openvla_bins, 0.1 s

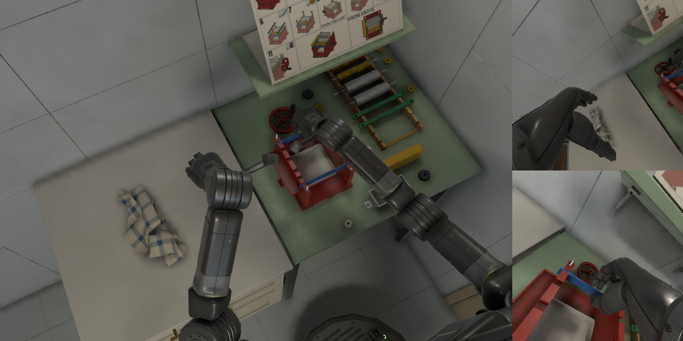R 136 -114 1378, -4 32 95, -44 -85 27, 14, tips 15 32 124, 24 61 125, 7 62 125, -10 40 66, -21 39 59. L -85 28 1026, 3 42 91, 54 76 -37, 96, tips 15 12 123, 21 -106 124, 4 -106 125, -13 -107 122, -28 -104 102. Base. Camera 1329, -3 -42 -91

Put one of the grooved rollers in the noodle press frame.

124 134 115 128 128 128 38 128 128 128 128 128 128 128 128 128 128 128 128 128 128 128 128 128 128 128 128 128 255 128 128 128 128 128 128 128 128 128 128 128 128 128 128 128 128 128 128
